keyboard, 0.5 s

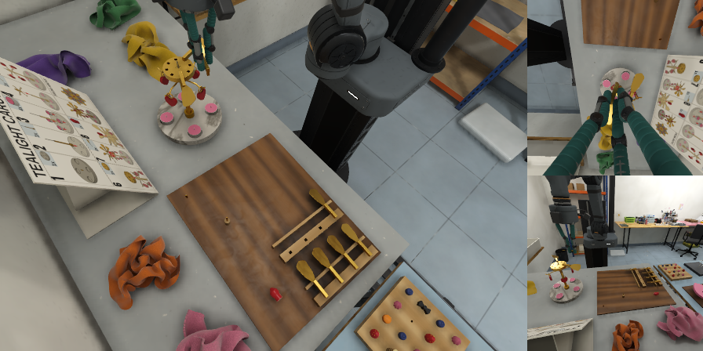R -99 432 496, -1 100 1, -9 1 -100, 14. Base. Camera 700, 7 89 45, 100 -8 0

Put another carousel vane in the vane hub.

> a75 f16 w75 e3 x6
